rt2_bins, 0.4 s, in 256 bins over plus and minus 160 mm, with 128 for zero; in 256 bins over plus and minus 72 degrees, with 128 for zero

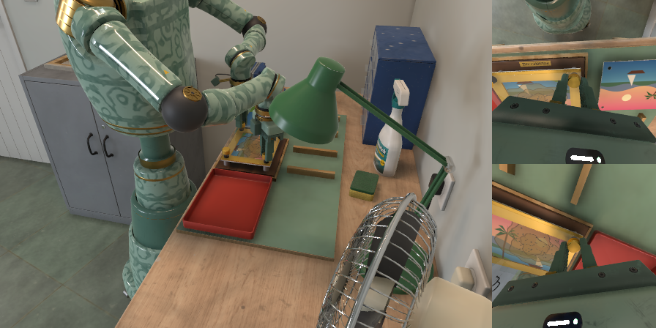R 401 -80 963, -1 0 -100, 59 -81 -1, 23. L 278 92 965, 0 -1 -100, 27 96 -1, 23. Base. Camera 584 -968 1534, -22 80 -56, 97 26 -1

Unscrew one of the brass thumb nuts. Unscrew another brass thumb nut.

0 128 128 128 128 128 132 225 128 128 128 128 128 133 225 128 128 128
